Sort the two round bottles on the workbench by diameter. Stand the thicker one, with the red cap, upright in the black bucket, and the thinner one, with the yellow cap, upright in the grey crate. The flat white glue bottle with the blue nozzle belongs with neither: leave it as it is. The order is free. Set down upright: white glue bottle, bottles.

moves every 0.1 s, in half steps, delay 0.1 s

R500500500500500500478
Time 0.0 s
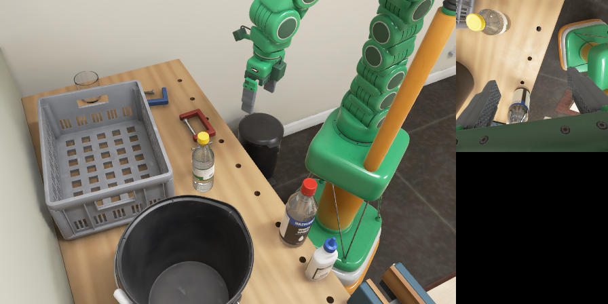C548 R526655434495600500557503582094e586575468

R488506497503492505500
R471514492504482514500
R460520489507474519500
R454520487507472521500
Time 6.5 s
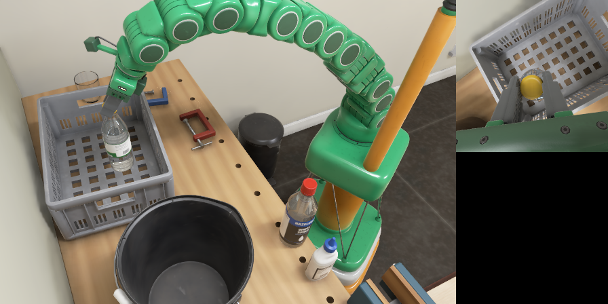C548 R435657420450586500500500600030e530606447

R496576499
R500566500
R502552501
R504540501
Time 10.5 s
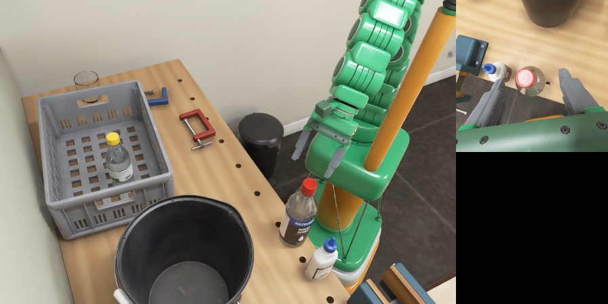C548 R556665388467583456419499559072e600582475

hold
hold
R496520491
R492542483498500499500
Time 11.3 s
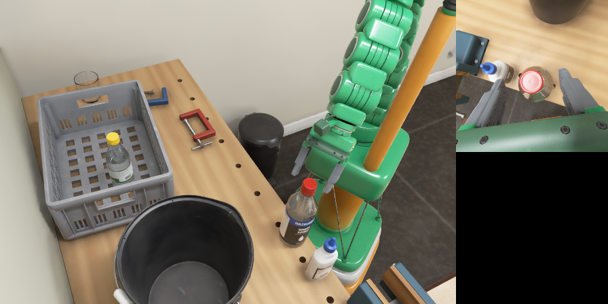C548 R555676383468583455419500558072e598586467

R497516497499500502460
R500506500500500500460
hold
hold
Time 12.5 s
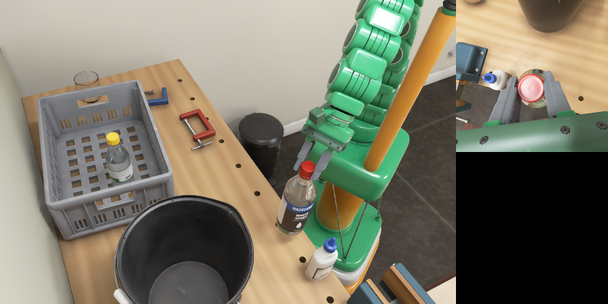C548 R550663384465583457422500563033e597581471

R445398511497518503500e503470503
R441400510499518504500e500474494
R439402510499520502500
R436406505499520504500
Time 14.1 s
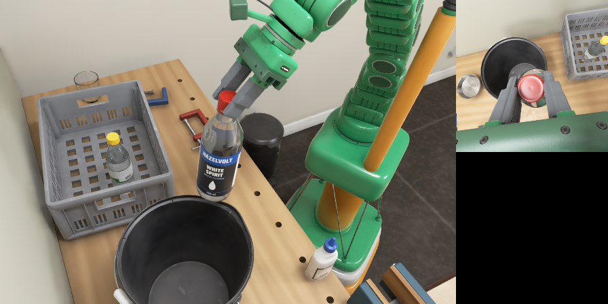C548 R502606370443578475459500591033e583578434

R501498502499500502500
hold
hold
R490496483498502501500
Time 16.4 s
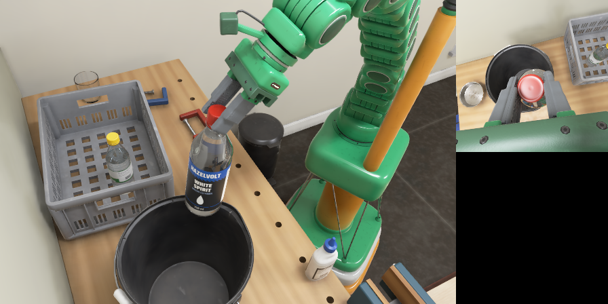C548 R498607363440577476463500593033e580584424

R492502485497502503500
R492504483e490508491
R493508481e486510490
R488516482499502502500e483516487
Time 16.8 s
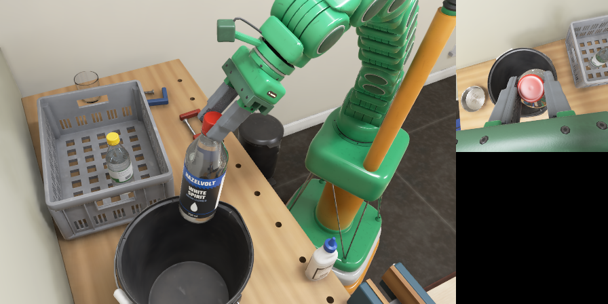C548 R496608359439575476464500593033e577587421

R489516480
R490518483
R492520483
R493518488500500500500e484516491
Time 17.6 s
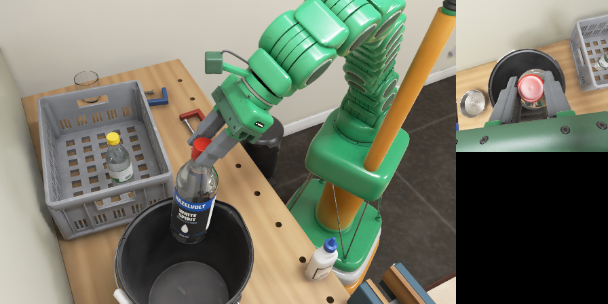C548 R493617353439575476464500593033e573592418

hold
hold
hold
hold
hold
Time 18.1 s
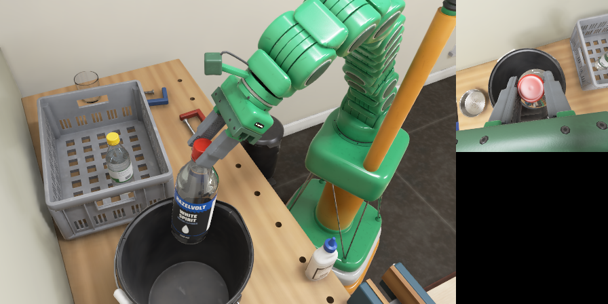C548 R493617353439576477464500593033e573592417

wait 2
R496512493
R491534481500502500500
R489556474501502498500
R489570472501502496500
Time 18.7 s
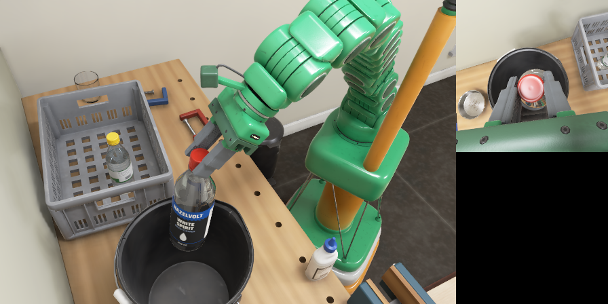C548 R491622350439576477465500594033e572594416

R489582472502502494500
R489594472502500492500
R486602475502500492500
R485604479502502492500
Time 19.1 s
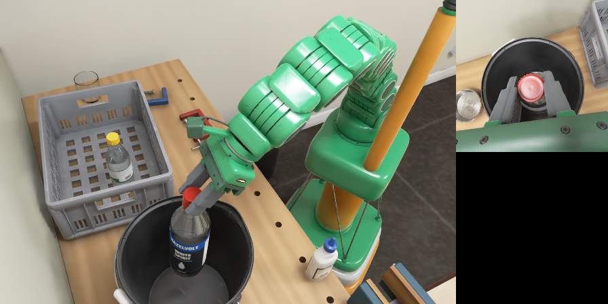C548 R488644343444580479466500594033e567603410

R485600485502500494500
R488598492504500495500
R491586493
R495576495501500498500
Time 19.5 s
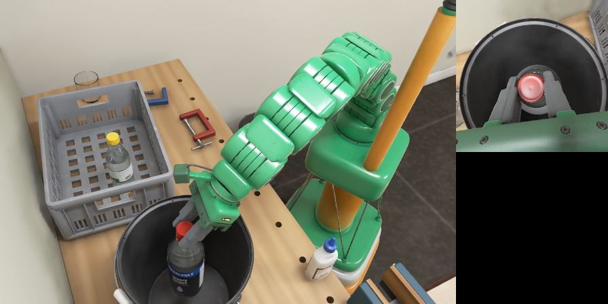C548 R485664340446582481466500594033e564610407

R498560499
R500546500
R501534502
R501524502
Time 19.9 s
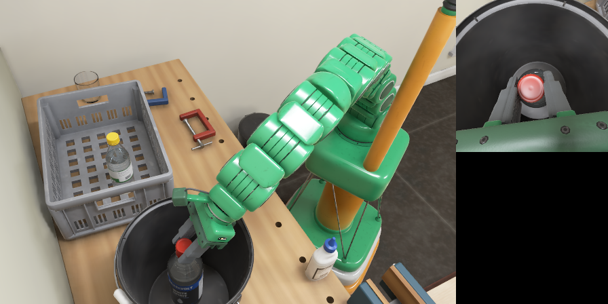C548 R485677340447583481466500594033e563615405

hold
R502502501
hold
R500502500501500498500
hold
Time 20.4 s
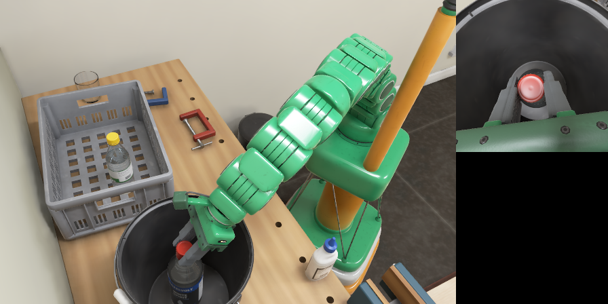C548 R485679340447582481466500594033e563615405

R500506500501500498529
hold
hold
hold
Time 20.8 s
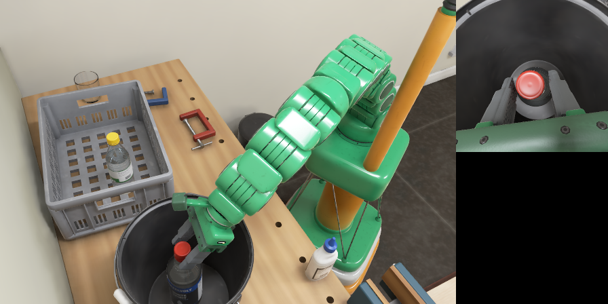C548 R485679340447583481466500594053e563616405

R500494500
R502476501
R506454502
R513432506
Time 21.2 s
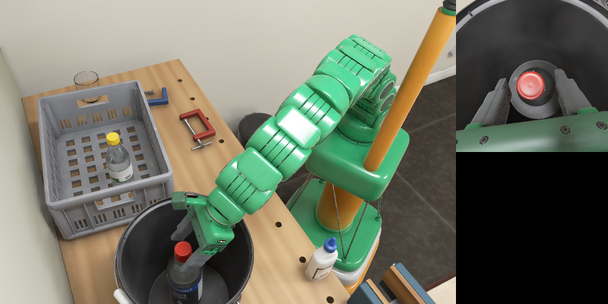C548 R485677340448583481466500594062e563615405

R523418508
R534414512
R540420513
R539438515
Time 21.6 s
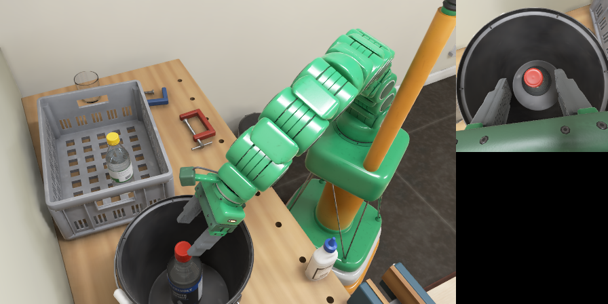C548 R490661341447583481466500594062e567608408

R534452512
R519474507
hold
R502502501
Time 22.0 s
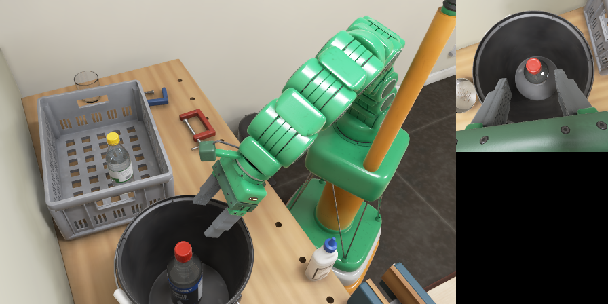C548 R496650344447583481466500594062e572601411

hold
R500500500
hold
hold
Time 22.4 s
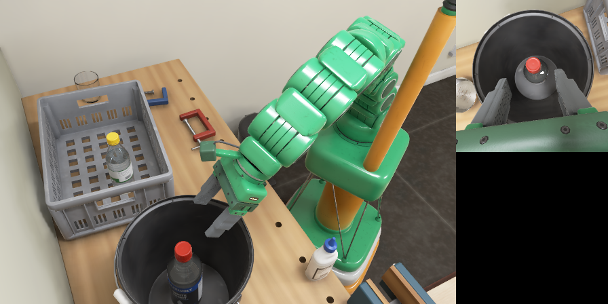C548 R496650344448583481466500594062e572601411

R498502499
hold
hold
hold
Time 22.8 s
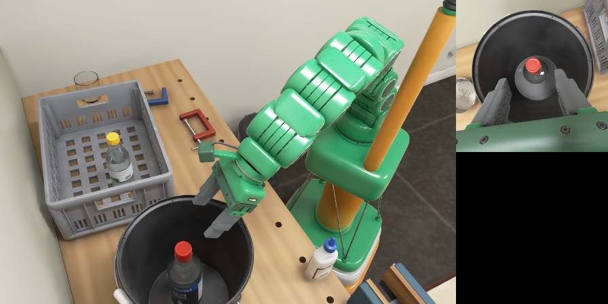C548 R496651344448583481466500594062e572602411

hold
hold
hold
hold
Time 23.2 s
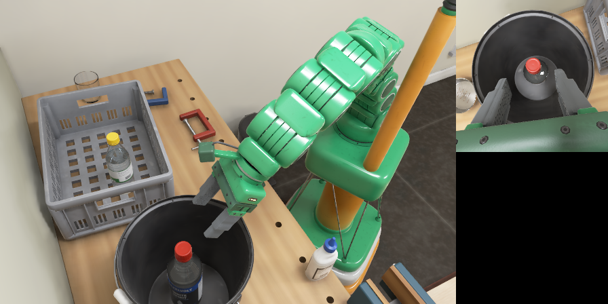C548 R496651344448583481466500594062e572602411

hold
hold
hold
hold
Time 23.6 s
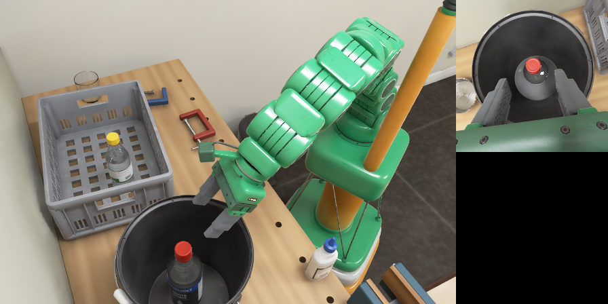C548 R496651344448583481466500594062e572602411

done
